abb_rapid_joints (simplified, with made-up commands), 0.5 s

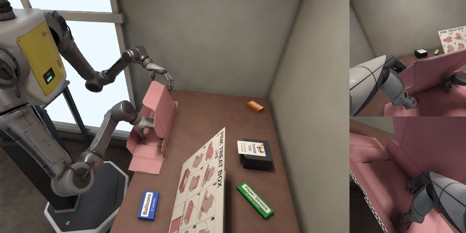R joints 22 24 -68 112 -5 -82 69, 483 -23 798, 1 1 -100, 99 15 1, 71, tips 12 7 133, 25 94 135, 7 95 135, -11 94 131. L joints 7 17 -6 129 38 -78 20, 549 170 957, 7 -49 -87, -95 23 -20, 79, tips 11 -3 134, 25 -99 135, 7 -99 135, -11 -99 131. Torso joints 796. Base. Camera 553 -761 1551, 5 76 -65, 100 -8 -1
T_ROB_R: MoveAbsJ [22.4,24.4,-67.5,112.3,-5.5,-81.7,69.4], v10, fine, tool0;
T_ROB_R: g_MoveTo 70.7;
T_ROB_R: Set_thumb [11.6,7.4,133.3];
T_ROB_R: Set_index [24.6,93.6,135.3];
T_ROB_R: Set_middle [6.5,95.1,135.1];
T_ROB_R: Set_ring [-11.2,94.3,131.1];
T_ROB_L: MoveAbsJ [6.9,16.9,-6.5,128.5,38.0,-77.5,19.7], v10, fine, tool0;
T_ROB_L: g_MoveTo 79.4;
T_ROB_L: Set_thumb [10.8,-3.2,134.1];
T_ROB_L: Set_index [25.3,-98.8,135.4];
T_ROB_L: Set_middle [6.6,-98.9,135.4];
T_ROB_L: Set_ring [-11.0,-98.8,131.2];
Set_torso [796.2];
Set_base [0.0,0.0,0.0];

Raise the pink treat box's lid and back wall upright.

T_ROB_R: MoveAbsJ [22.1,24.4,-67.4,111.0,-4.1,-80.7,69.4], v20, fine, tool0;
T_ROB_R: g_MoveTo 80.4;
T_ROB_R: Set_thumb [10.6,4.4,134.3];
T_ROB_R: Set_middle [6.5,107.2,137.1];
T_ROB_R: Set_ring [-11.3,94.9,131.0];
T_ROB_L: MoveAbsJ [12.7,18.3,1.0,111.9,63.5,-78.6,18.1], v150, fine, tool0;
T_ROB_L: g_MoveTo 78.5;
T_ROB_L: Set_thumb [10.8,-4.1,134.0];
T_ROB_L: Set_index [24.6,-97.6,135.6];
T_ROB_L: Set_middle [6.3,-99.4,135.5];
T_ROB_L: Set_ring [-10.8,-98.7,131.3];
Set_torso [795.3];
Set_base [0.1,-0.2,0.0];
